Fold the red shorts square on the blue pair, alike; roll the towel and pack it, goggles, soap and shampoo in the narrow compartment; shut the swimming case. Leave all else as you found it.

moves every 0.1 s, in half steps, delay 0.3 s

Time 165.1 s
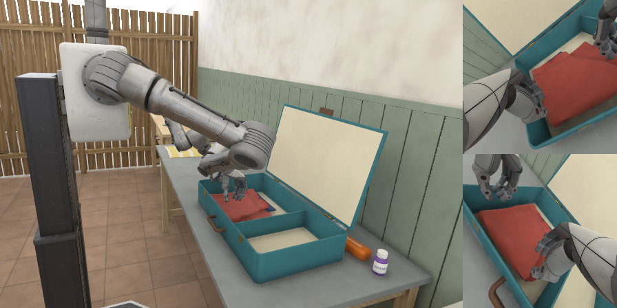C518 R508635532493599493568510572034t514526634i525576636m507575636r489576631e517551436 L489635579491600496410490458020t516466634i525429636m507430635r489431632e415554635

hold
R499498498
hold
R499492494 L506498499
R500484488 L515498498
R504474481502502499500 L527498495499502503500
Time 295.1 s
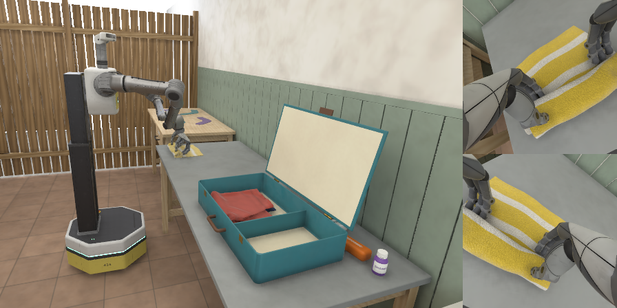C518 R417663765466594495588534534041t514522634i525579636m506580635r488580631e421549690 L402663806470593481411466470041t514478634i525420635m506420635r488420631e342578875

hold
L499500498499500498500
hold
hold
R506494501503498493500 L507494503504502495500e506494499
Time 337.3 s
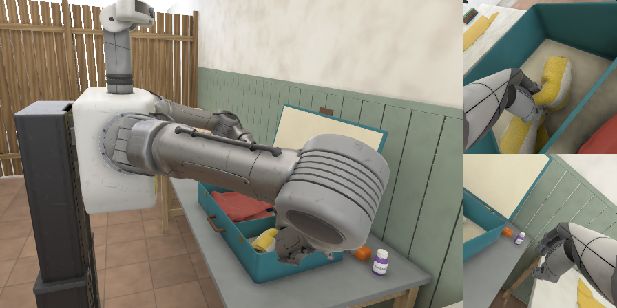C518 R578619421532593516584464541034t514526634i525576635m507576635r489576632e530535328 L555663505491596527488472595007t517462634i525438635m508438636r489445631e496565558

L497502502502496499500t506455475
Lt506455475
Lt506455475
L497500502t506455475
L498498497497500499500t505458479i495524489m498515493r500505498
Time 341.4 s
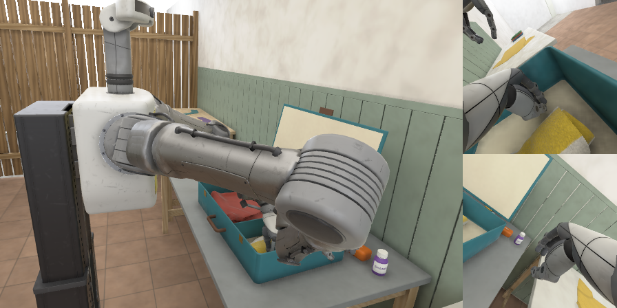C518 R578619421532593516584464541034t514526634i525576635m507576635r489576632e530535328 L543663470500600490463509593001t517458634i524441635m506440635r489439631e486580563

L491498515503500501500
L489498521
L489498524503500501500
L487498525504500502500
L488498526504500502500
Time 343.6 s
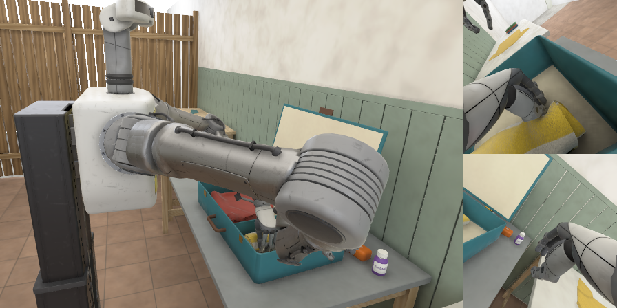C518 R578619421532593516584464541034t514526634i525576635m507576635r489576632e530535328 L538663485497600498463500593004t517460634i524440635m506440635r489439631e482574571

L503454501497494499500
L500448504497494499500
L500448504497494499500
L499450503497496499500
L499456506497496499500
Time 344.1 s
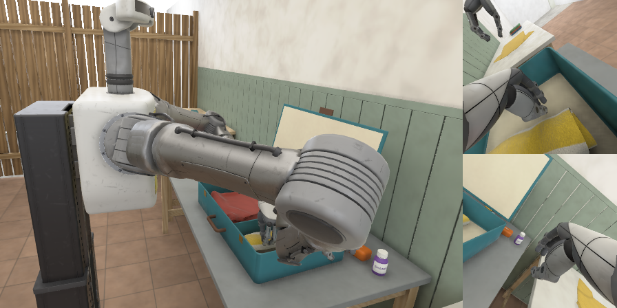C518 R578619421532593516584464541034t514526634i525576635m507576635r489576632e530535328 L540650484497600497459502591004t517460634i524440635m506440635r489439631e482569573

L498466504e500476507
L498476504499498498500e502480503
L499486503e501490502
hold
hold
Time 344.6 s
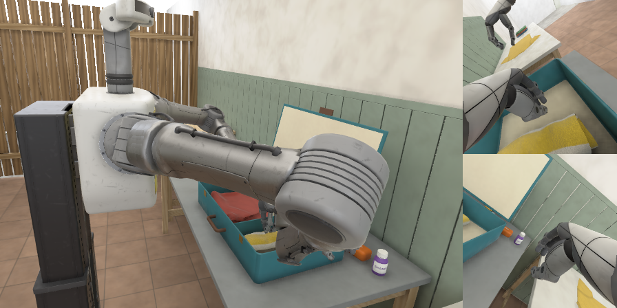C518 R578619421532593516584464541034t514526634i525576635m507576635r489576632e530534328 L540641484498600495457504590004t517460634i524440635m506440635r489439631e480563576

hold
L496488505499496498500t499504500i500495500m500496500r500496500
L497474511498490497500t499507500i500492500m500492500r500492500
L499460517495484496500t498510500i500489501m500489501r500490500
L500450523495480496500t498511500i500489501m500489501r500489500
L503438527494476494500t498511500i500489500m500489500r500489500
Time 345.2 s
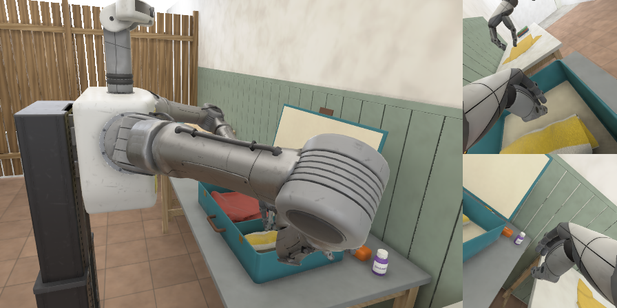C518 R578619421532593516584464541034t514526634i525576635m507576635r489576632e530534328 L540639485499600495454504589008t517462634i524437635m506437635r489437631e478563577

L505432530491472494500t498511500i500489500m500489500r500489500
L506428532490472492500t499509500i500491500m500491500r500491500
L507428533492472491500m500495500r500495500
L508428535495470492500
L508428535496470493500
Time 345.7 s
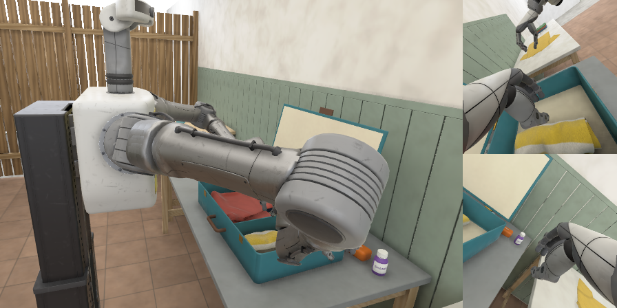C518 R578619421532593516584464541034t514526634i525576635m507576635r489576632e530534328 L542623492506599489436512576043t514478634i525420635m506419636r489419632e467562585

L510426534496470493500
L511426536499470494500
L512428538499470494500e489472509
L513428536499470494500e493472507
L514426538500470493500e496474505
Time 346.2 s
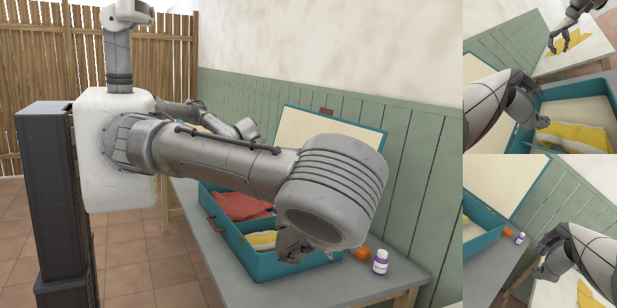C518 R578619421532593516584464541034t514526634i525576635m507576635r489576632e530534328 L546602502517598488417521552050t513482634i525416636m506416635r489416632e459559590

L514426538499470491500e498472504
L516428537497470492500
L519428538499470494500
L520430539500470493500
L521430541500470493500
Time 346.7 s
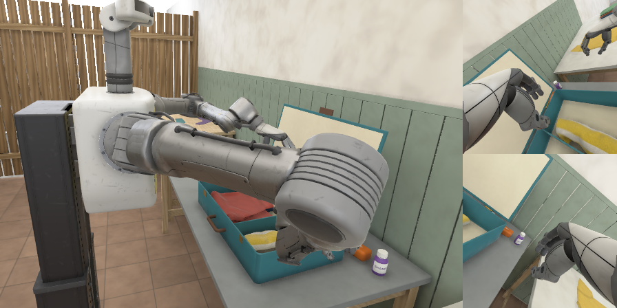C518 R578619421532593516584464541034t514526634i525576635m507576635r489576632e530535328 L550584512526596492408527529050t513482634i525416636m506416635r489416632e457551592

L524432542499472494500
L527432542500472496500
L532432544502474496500
L535434544502476496500e521460489
L539436547501476497500
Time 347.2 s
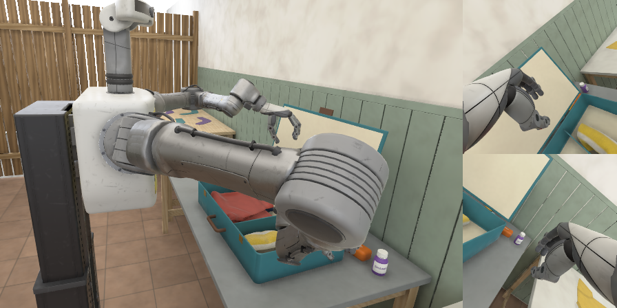C518 R578619421532593516584464541034t514526634i525576635m507576635r489576632e530534328 L557565523532595499405532502050t513482634i525416636m506416635r489416632e459542591

L541434547501476497500
L545434550501476497500
L548438550503476498500
L543446546503478498500
L539452539501480497500
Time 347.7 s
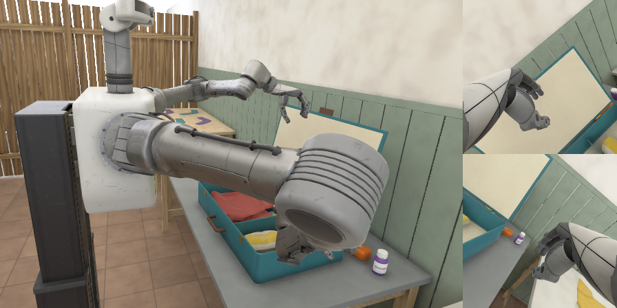C518 R578619421532593516584464541034t514526634i525576635m507576635r489576632e530534328 L570545538534594507409534478050t513482634i525416636m506416635r489416632e466532587

L529464531501486497500
L518474522502490496500
L507486512
hold
L497500499500500500500
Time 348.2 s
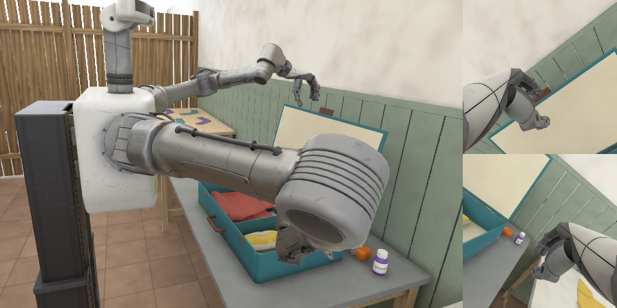C518 R578619421532593516584464541034t514526634i525576635m507576635r489576632e530534328 L580534548533593513414536464050t513482634i525416636m506416635r489416632e473527582

L497500499
hold
L498498501
L506498506
L519498512
L532498518e519496486
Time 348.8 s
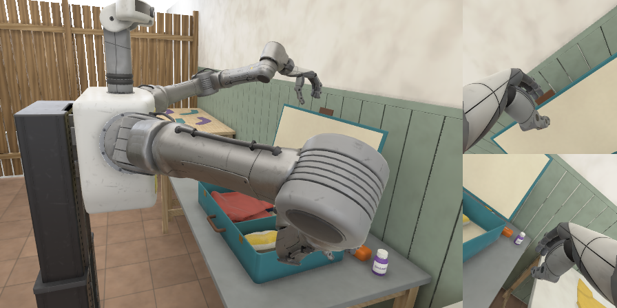C518 R578619421532593516584464541034t514526634i525576635m507576635r489576632e530534328 L581534548533593514414536464050t513482634i525416636m506416635r489416632e474527582

L540500522
L546500525498500501500
L549498526499500503500
L545500523
L541502519500500500500
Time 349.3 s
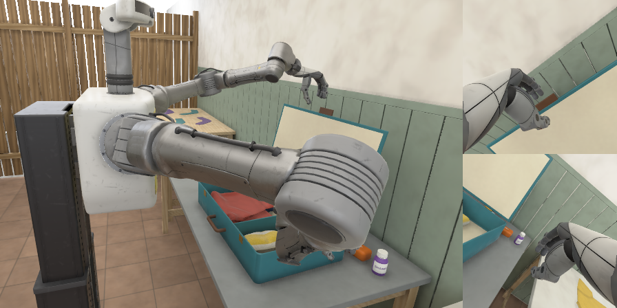C518 R578619421532593516584464541034t514526634i525576635m507576635r489576632e530535328 L592534554532594513413534464050t513482634i525416636m506416635r489416632e478527578

L535506518
L528514515498500501500
L523532514498500504500
L518550510498500504500
L508556505499500503500e510524496
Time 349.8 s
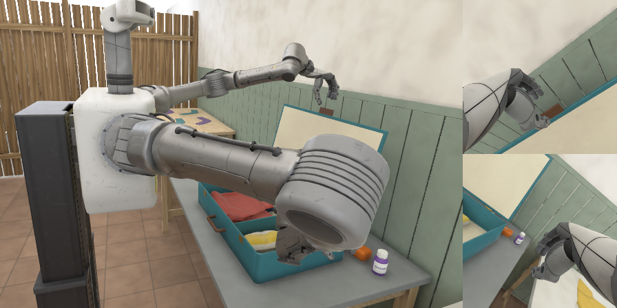C518 R578619421532593516584464541034t514526634i525576635m507576635r489576632e530535328 L602536558530595512413532463050t513482634i525416636m506416635r489416632e485528573

L498554501499500503500e499522503
L490546499499500503500
L487542499498500504500
L486530497
L489520497
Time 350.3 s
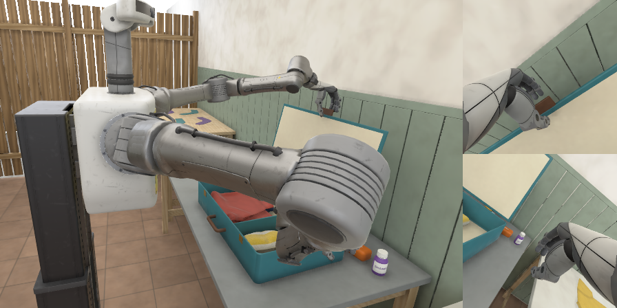C518 R578619421532593516584464541034t514526634i525576635m507576635r489576632e530535328 L604550559526596511411528463050t513482634i525416636m506416635r489416632e486533573

L493510500
hold
hold
L496496500
hold
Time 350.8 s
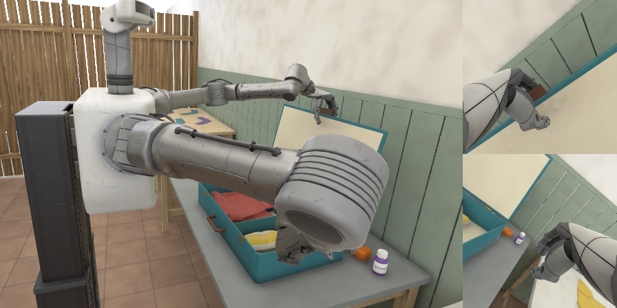C518 R578619421532593516584464541034t514526634i525576635m507576635r489576632e530535328 L603556559525596510411527463050t513482634i525416636m506416635r489416632e485536574

Lt501495500i500504500m500504500r500504500
L496498500t501493500i500507500m500507500r500507500
Li500510500m500510500r500510500
Lt501495500i500505500m500505500r500505500
Lt501496500i500505500m500505500r500505500
Lt501496500
Lt500497499m500502499
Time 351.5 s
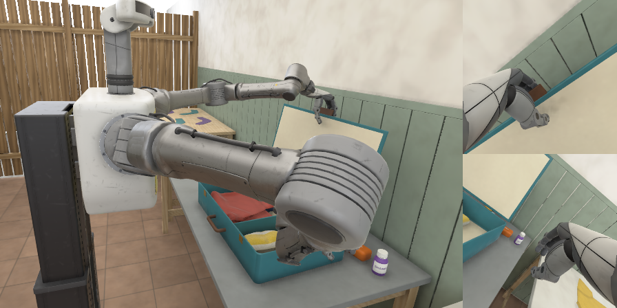C518 R578619421532593516584464541034t514526634i525576635m507576635r489576632e530535328 L602555559525596510411527463034t514475634i524425636m506425636r489425632e485536574

Lt501488497i500508498m500504499
L496498500t500501500i500501500m501500500
L494498499t500495499i500503499m500502500
L489496497t499504502i500496501m500499501
L482494495m500499500
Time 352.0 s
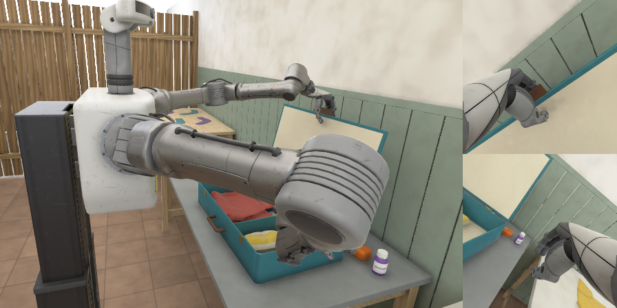C518 R578619421532593516584464541034t514526634i525576635m507576635r489576632e530535328 L602555559525596510411527463019t516466633i525432635m506430635r489428632e485536574

L477494493
L472494489501500497500
L466494488
L461494487502500499500i500501500
L457494484501500497500
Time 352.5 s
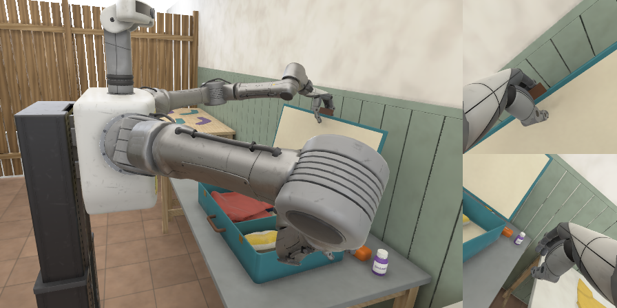C518 R578619421532593516584464541034t514526634i525576635m507576635r489576632e530535328 L598554557526596511411528463026t515470635i525427636m507428635r489428632e482536576

L454494484501500497500
L452496480i500501499e477496517
L450498480500500500500
L447498479
L444500478499500503500i501501500
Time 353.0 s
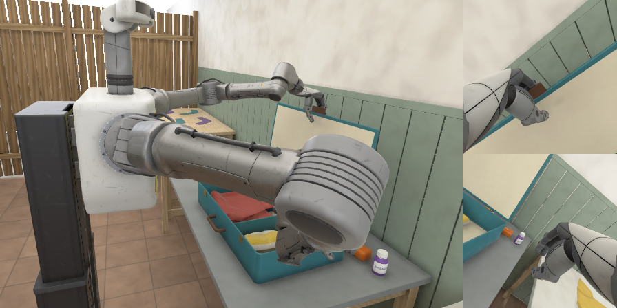C518 R578619421532593516584464541034t514526634i525576635m507576635r489576632e530534328 L587553552528595512412531463026t515470635i525428635m507428635r489427632e476536582

L444502478498500504500
L443504477499500506500
L441508478499500506500
L444510478497500507500i499501500e480492510
L444512478
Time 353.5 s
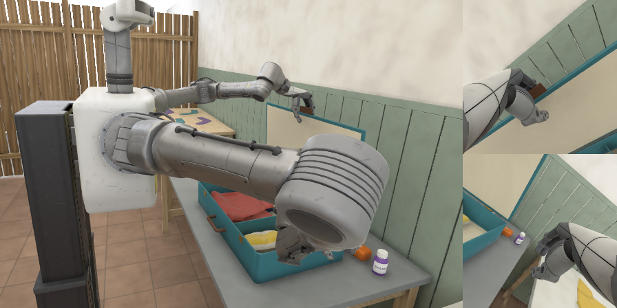C518 R578619421532593516584464541034t514526634i525576635m507576635r489576632e530534328 L573554546527596511412529463026t515470635i526428635m507428635r489428632e469536586

L444512478498500504500
L447514479499500506500i500500501
L451516481499500506500i500499500
L453518482496500505500
L456518483498500504500
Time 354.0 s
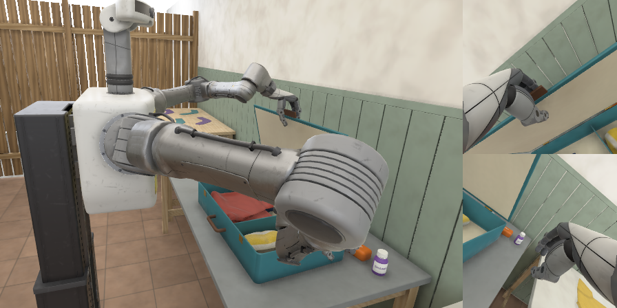C518 R578619421532593516584464541034t514526634i525576635m507576635r489576632e530535328 L558558540523597510411525463025t515470635i525429635m507428635r489428632e463536589

L459516483499500506500
L463516486t500500499
L468516487499500503500
L471514488499500503500t500499499
L475512490e493498504
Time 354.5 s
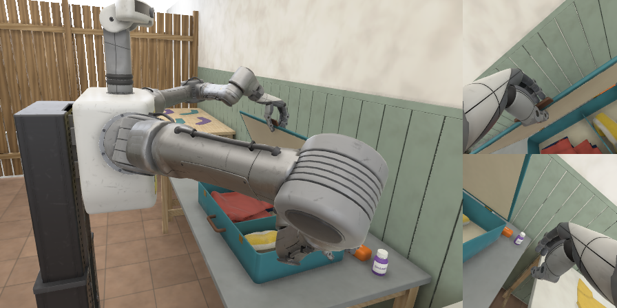C518 R578619421532593516584464541034t514526634i525576635m507576635r489576632e530535328 L547562536520598508410522462027t515471635i525428635m507428635r489428632e459537591

L479510492499500503500
L485506495
hold
L496500500498500501500
hold
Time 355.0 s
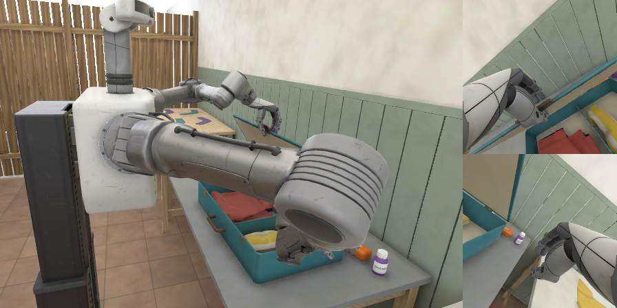C518 R578619421532593516584464541034t514526634i525576635m507576635r489576632e530535328 L541566533518598508410520462026t515471634i525428635m507428635r489428632e457537592

hold
R506498506499500503500t499496500i500504500m500504500r500504499
R516496511498500504500t499493500i500507500m500507500r500508499
R529496517495498508500t498490500i500510500m500510500r500510500 Lt500499500
R538496523495498510500t498489500i500510500m500510500r500511500 Lt500499501
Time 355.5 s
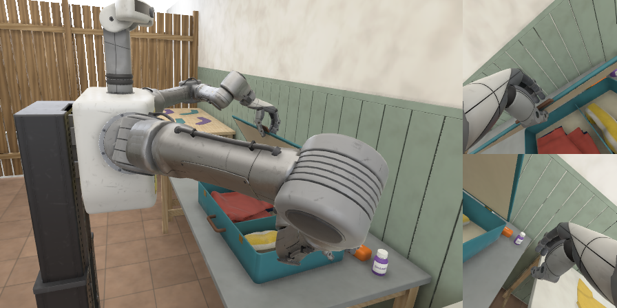C518 R578619421532594516584465541036t514525634i525577635m507577635r488577632e530534328 L540567533518598507410519462026t515471634i525428635m507428635r489428632e457537592

R548496527493500511500t498489500i500511500m500511500r500511500
R552496531491500513500t498489500i500511500m500511500r500511500e537474555
R555496532492498514500t498489500i500511500m500511500r500511500e537470562
R557496530492498514500t498490500i500510500m500510500r500510500
R557496530492498514500
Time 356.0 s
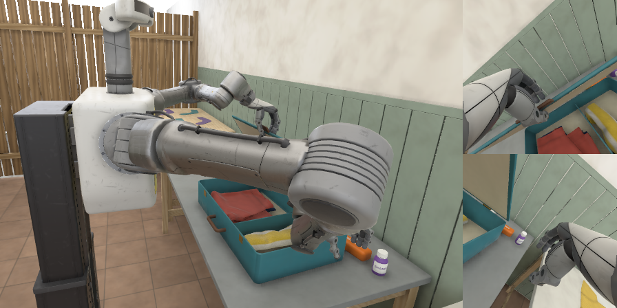C518 R590619427522597511587476544069t512509634i525593636m507594635r488594631e537530337 L540567533518598508410519462027t515471635i525428635m507428635r489428632e457537592

R555494532491498513500 Lt500498499
R550496527491500513500 Lt501497499
R541496524494500509500
R531494519494500506500
R521496511496500505500
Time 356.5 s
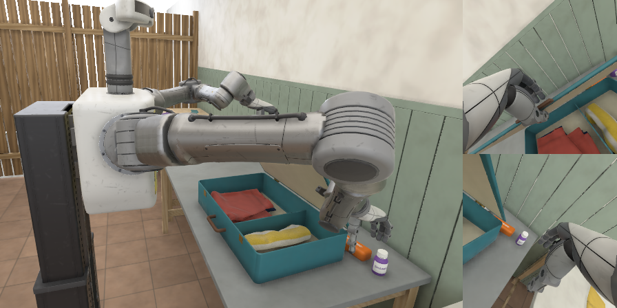C518 R604619435509600505588490547089t510498634i525603636m507603636r488604631e545522354 L540567533518598508410519462027t515471635i525428635m507428635r489428632e457537592

R510496505
hold
hold
Lt500499500
hold
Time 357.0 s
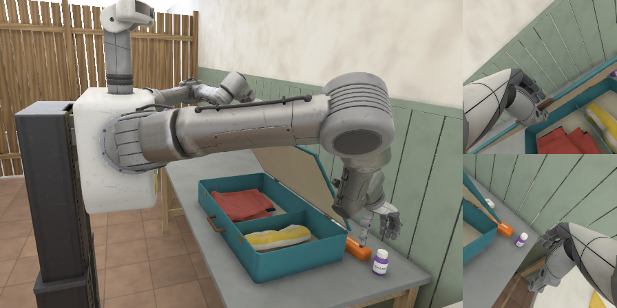C518 R610618438503600501588497547089t510498634i525603636m507603635r488604631e547519362 L540567533518598507410519462026t515470634i525428635m507428635r489428632e457537592

hold
hold
R499498498
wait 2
Lt500500499
hold
R498498497 L499498498
R499498494 L500498496 B500500501
R497498492500502500500 L501498494500502500500t500499500 B500500503
R497498488 L504498491t500499501 B500500504
R497498483500502500500 L504498488500502500500 B501500506
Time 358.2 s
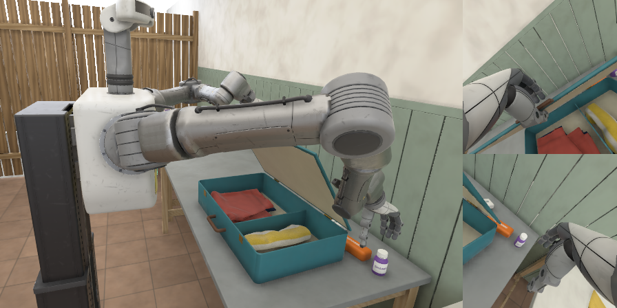C518 R610618438503600502588496547089t510498634i525603636m507603635r488604631e547519361 L541567533518598507410519462026t515471633i525428635m507428635r489428632e457537592

R496498479500502500500 L506498487500504500500 B501501507
R497498476500504500500 L509498485500504500500 B501501508
R495498473500504500500 L510498482500504500500 B501501510
R494498468500504500500 L511498479500504500500 B501500512
R497500464500506500500 L511498476500504500500 B501500512
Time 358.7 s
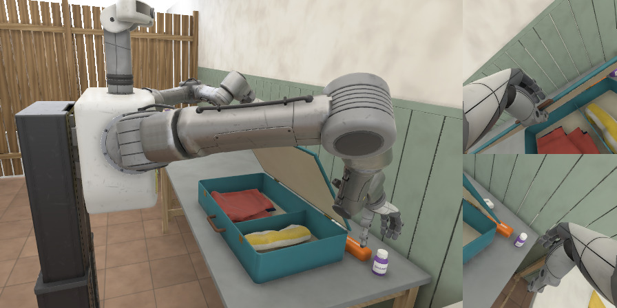C518 R610618438503600502588496547089t510498634i525603636m507603635r488604631e548519361 L541567533518598507409519462027t515471635i525428635m507428635r489428632e457538592

R496500460500506500500 L512498474500506500500 B502501513
R494500457500506500500 L515498472500506500500t500498500 B502501515
R494498457500506500500 L515498472500506500500 B501501516
R494498452500506500500 L516498469500506500500 B501501517
R491498449500506500500 L516498466500508500500 B502501518
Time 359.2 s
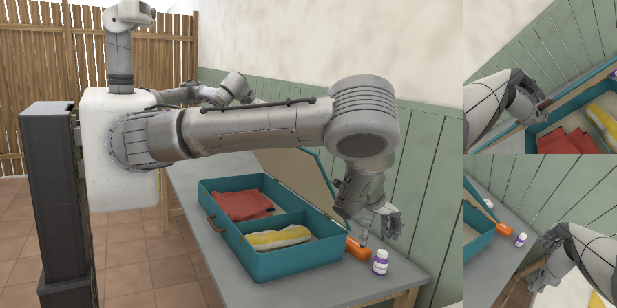C518 R610618437503600502588496547089t510498634i525603636m507603635r488604631e549520360 L541567532518598508409519462027t515471635i525428635m507428635r489428632e457539591

R492498446498508501500e486494474 L518500465500508500500t500498499 B502501519
R495500444498508501500e485492472 L520500464499508498500 B502501519
R493498443500508500500e483496468 L520498464497508499500 B502501520
R491498440500508500500 L519498459498508501500 B502502522
R492498439500508500500 L521498458500510500500 B502502522
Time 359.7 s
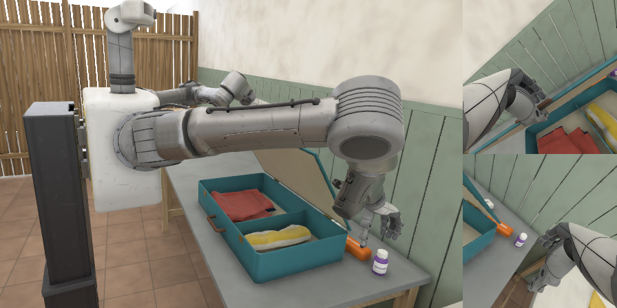C518 R610618437503600502588496547089t510498634i525603636m507603635r488604631e551519359 L541567532518598508410520462025t515470634i525428635m507428635r489428632e457540590

R491498437500510500500 L521498458500510500500e537498479 B503501522
R492498434500510500500 L523498457500510500500t500500501e536496482 B503501523
R494498433500510500500 L525498456500508500500t500500501 B502501524
R492498434498510501500 L523498457499508498500t500499500 B502502524
R491498433498510501500 L522498456499510498500 B503502524
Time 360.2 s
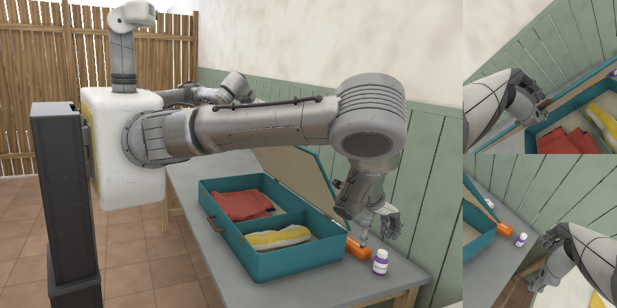C518 R610618437503600502588496547089t510498634i525603636m507603635r488604631e552519359 L541567532517598508409519462025t515470634i525428635m507428635r489428632e455540589

R491498433500508500500 L522498456500510500500 B503501524
R491498433500508500500 L523498455500510500500 B502501525
R491498430500510500500 L525498454500510500500 B502502525
R490498431500510500500 L522498456499510498500 B502502525
R492496434500510500500 L520498457499510498500e532496480 B503501524
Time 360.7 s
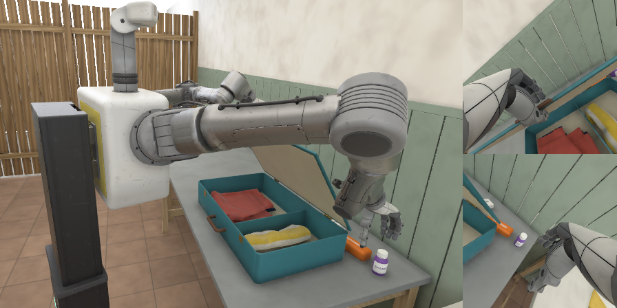C518 R610618438503600502588496547089t510498634i525603636m507603635r488604631e552519359 L541567533517598508409519462026t515470634i525428635m507428635r489428632e453540587

R492496434498510501500 L523498457500510500500 B503501524
R494500433498510501500 L525498456500510500500 B502501524
R492500434500510500500 L523498457499510498500 B502502523
R490498435500510500500 L520498457499510498500 B502502523
R491496437499508498500 L519498459500508500500 B502501522
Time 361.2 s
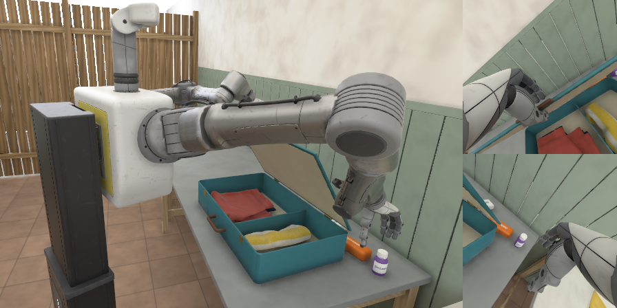C518 R610618438503600502588497547089t510498634i525603636m507603635r488604631e551519360 L541567533517598508409519462026t515471634i525428635m507428635r489428632e450539585

R492496441499508498500 L521498461500508500500 B502501522
R493500440500508500500 L521498458500508500500 B503501521
R494500445500508500500 L519498462500508500500 B502501520
R493498448498508501500 L518498465499508498500t500499499 B502501519
R493496448498508501500 L516498466499508498500 B502501519
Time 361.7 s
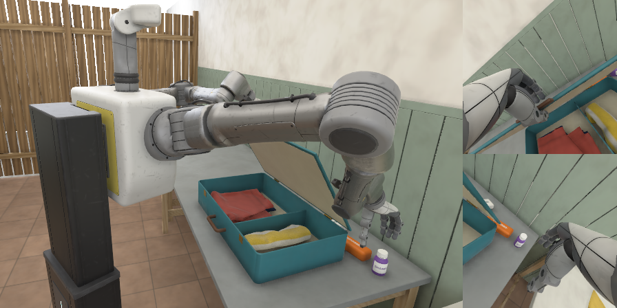C518 R610618438504600502588496547089t510498634i525603636m507603635r488604631e549518362 L541567533518598508410519462026t515470634i525428635m507428635r489428632e448540583

R493496450500506500500 L516498469500506500500e526494481 B502501518
R493498455500506500500e475506475 L514498470500506500500e525492484 B501501516
R494498457500506500500 L512498471500506500500e520496487 B501501515
R493498459500506500500 L512498474500506500500 B502501514
R494498464500506500500 L511498476500506500500 B502501513
